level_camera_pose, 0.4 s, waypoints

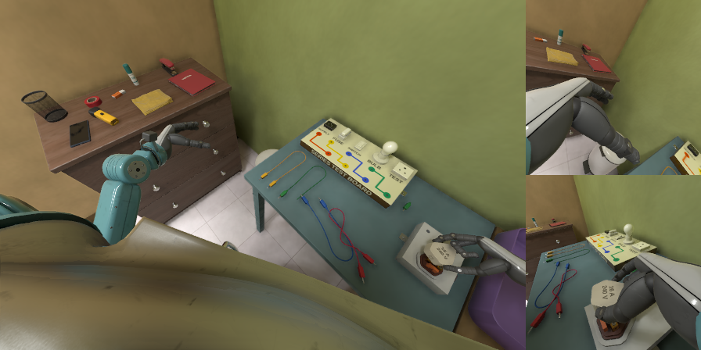R 495 518 78, -74 67 7, 11 1 99, 33, tips 15 13 124, 16 78 125, 6 44 63. L -198 398 405, 81 39 44, 51 -9 -86, 96, tips 15 12 123, 21 -106 124, 4 -106 125. Base. Camera 617, 0 84 54, 100 0 0
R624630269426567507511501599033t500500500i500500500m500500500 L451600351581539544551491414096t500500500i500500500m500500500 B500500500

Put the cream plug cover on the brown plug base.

R625630266427567486481500598019t501517498i501484497
